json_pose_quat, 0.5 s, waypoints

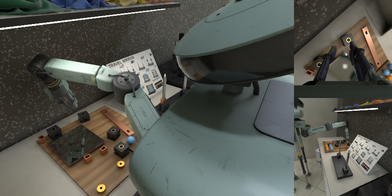R 875 -129 136, 6 -37 -93, -65 -72 24, 38. Base. Camera 113 279 625, 51 -70 -50, -81 -59 1
{"arm": {"position": [0.875, -0.129, 0.136], "rotation": [0.166, 0.921, -0.338, 0.096], "gripper": 0.038}, "base": [0.000, 0.000, 0.000]}

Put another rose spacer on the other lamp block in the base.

{"arm": {"position": [0.871, 0.021, 0.103], "rotation": [0.319, 0.781, -0.500, 0.196]}}
